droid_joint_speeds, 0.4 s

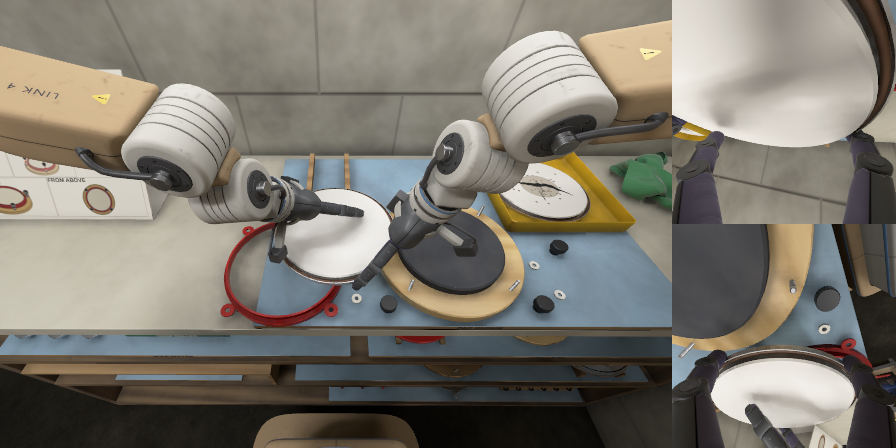R joints 114 20 -106 114 -59 2 39, 390 -75 90, 19 28 -94, -83 55 0, 126, tips 0 -71 146, 0 73 146. L joints 109 14 -109 113 -53 -31 80, 476 31 103, 60 -34 -73, 31 93 -18, 126, tips 0 75 146, 0 -74 146. Torso joints 418. Base. Head 0 49. Camera 108 0 484, 66 0 -75, 0 -100 0

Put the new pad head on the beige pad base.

[0.01, 0.01, 0.02, 0.10, -0.02, -0.03, 0.08, 0.11, 0.000, 0.000, 0.000, 0.000, 0.000, 0.000, 0.01, -0.01, 0.01, 0.07, -0.05, -0.03, 0.09, 0.07, 0.000, 0.000, 0.000, 0.000, 0.000, 0.000, 0.000, 0.000, 0.000, 0.000, 0.00, 0.00]
